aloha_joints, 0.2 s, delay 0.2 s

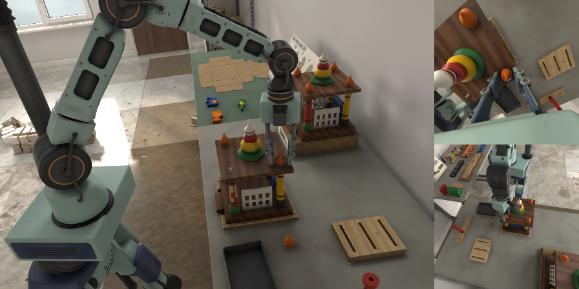R joints -38 33 -25 92 15 59 105, 525 183 214, 0 1 -100, 99 -11 0, 36. Torso joints 405. Base. Camera 471 -565 765, -13 82 -55, 99 9 -10
[-0.660, 0.571, -0.428, 1.600, 0.270, 1.025, 1.835, 0.26, 0.405, 0.000, 0.000, 0.000]

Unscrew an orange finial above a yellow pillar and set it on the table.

[-0.799, 0.616, -0.634, 1.599, 0.410, 1.061, 2.678, 0.26, 0.405, 0.000, 0.000, 0.000]
